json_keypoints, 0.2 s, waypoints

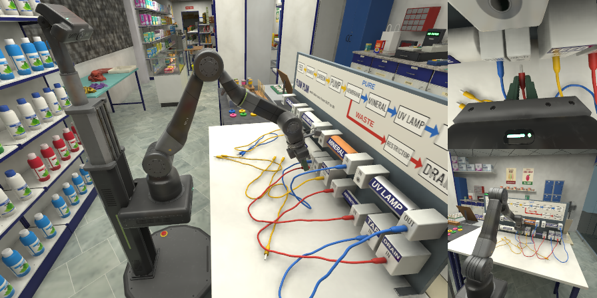R 678 -48 82, 40 0 -92, 0 -100 0, 12. Base. Camera 305 -789 635, 4 86 -51, 100 -7 -5
{"arm": {"points": [630.5, -47.9, 192.5, 677.8, -31.6, 82.3, 677.9, -63.7, 82.3]}, "base": [0.0, 0.0, 0.000]}

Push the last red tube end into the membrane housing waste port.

{"arm": {"points": [631.8, -48.7, 191.4, 682.0, -38.6, 82.4, 682.0, -58.6, 82.4]}, "base": [-0.1, -0.1, 0.000]}
